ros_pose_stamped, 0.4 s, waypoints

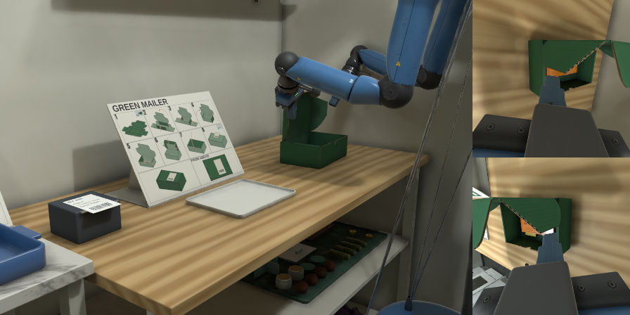R 519 -212 1011, 20 55 -81, 21 -83 -51, 0. L 497 140 1011, 27 -58 -77, -10 -81 58, 0. Base. Camera -331 1520 1255, 59 -77 -24, -79 -61 0
right_pose: {position: {x: 0.5189, y: -0.2118, z: 1.0115}, orientation: {x: -0.949, y: -0.073, z: -0.129, w: 0.278}}
right_gripper: {position: 0.0000}
left_pose: {position: {x: 0.4969, y: 0.1400, z: 1.0105}, orientation: {x: 0.940, y: -0.007, z: 0.145, w: 0.308}}
left_gripper: {position: 0.0000}
base: {forward: 0.0000, left: 0.0000, turn_left: 0.000}

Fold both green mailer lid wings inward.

right_pose: {position: {x: 0.5593, y: -0.2287, z: 1.0135}, orientation: {x: -0.965, y: -0.038, z: -0.136, w: 0.223}}
left_pose: {position: {x: 0.5434, y: 0.1542, z: 1.0092}, orientation: {x: 0.938, y: 0.029, z: 0.157, w: 0.308}}
base: {forward: -0.0004, left: -0.0001, turn_left: 0.000}
